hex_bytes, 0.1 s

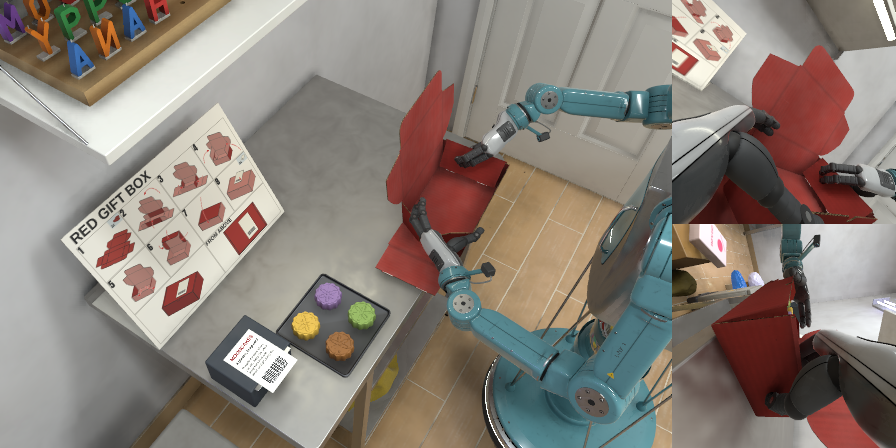R 312 1064 1009, -64 75 17, -48 -23 -84, 23, tips 16 28 124, 21 64 125, 4 67 124. L 251 1034 807, 43 6 90, 88 16 -44, 96, tips 16 22 118, 22 -116 118, 4 -116 119. Base. Camera 1116, 0 80 60, 100 0 0

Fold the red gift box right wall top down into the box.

8237EA83D8297FE7D9C817F67EB805800800800800800800800800800800800800000800800800800800800800800800800800800
